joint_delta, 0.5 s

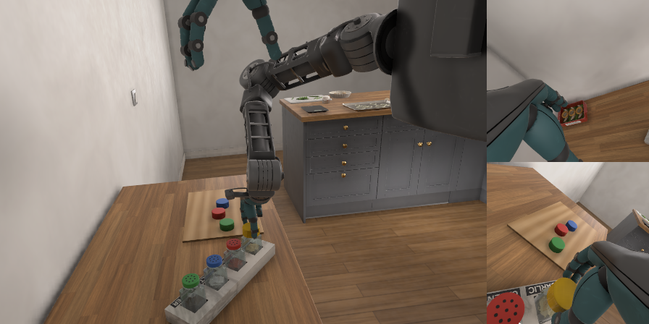R joints 55 67 -100 122 -134 100 -10, 302 -371 104, 0 0 -100, -24 -97 0, 53, tips 15 13 124, 24 81 125, 7 81 125, -10 40 66. L joints 111 14 -78 102 77 -101 85, 455 -59 573, 0 0 -100, -100 0 0, 96, tips 15 12 123, 21 -106 124, 4 -106 125, -13 -107 122. Torso joints 571. Base. Camera 639 349 591, -39 -85 -35, -90 43 -6

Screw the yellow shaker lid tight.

R501509478520439486441472t502530494i499484498m499485497r500500497 B500500500
